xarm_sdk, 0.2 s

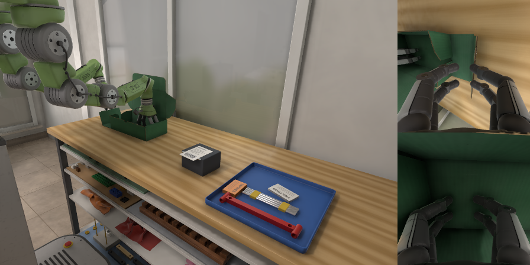R 585 -51 18, 2 0 -100, -10 99 0, 38, tips 18 -28 146, 18 26 146, -18 28 146, -18 -31 147. L 565 263 94, 3 -46 -89, -3 89 -46, 18, tips 18 18 144, 18 -17 145, -18 -16 144, -18 22 144. Base. Camera -262 -1056 508, 74 57 -36, 62 -78 3
right.set_servo_cartesian([584.8, -51.0, 17.7, -180.0, 0.9, -174.3])
right.set_gripper_position(255)
right.move_thumb(18.1, -28.2, 146.5)
right.move_index(18.4, 25.6, 146.0)
right.move_middle(-18.4, 28.1, 146.1)
right.move_ring(-18.4, -30.5, 146.8)
left.set_servo_cartesian([565.0, 262.7, 93.8, -152.7, 0.4, -177.6])
left.set_gripper_position(124)
left.move_thumb(18.5, 17.9, 143.7)
left.move_index(18.4, -16.6, 144.6)
left.move_middle(-18.4, -16.3, 144.5)
left.move_ring(-18.4, 21.7, 144.0)
base.move(0.0, 0.0, 0.0)

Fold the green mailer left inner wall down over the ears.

right.set_servo_cartesian([583.0, -50.6, 9.4, -180.8, 0.2, -174.2])
right.set_gripper_position(275)
right.move_thumb(18.0, -28.3, 146.5)
right.move_index(18.4, 28.6, 147.0)
right.move_middle(-18.4, 28.3, 146.1)
right.move_ring(-18.4, -26.4, 147.3)
left.set_servo_cartesian([566.4, 231.4, 89.1, -151.6, 0.0, -177.8])
left.set_gripper_position(146)
left.move_thumb(18.5, 20.4, 145.6)
left.move_index(18.4, -18.5, 145.1)
left.move_middle(-18.4, -18.3, 144.9)
left.move_ring(-18.4, 19.2, 144.9)
base.move(0.0, -0.1, 0.0)
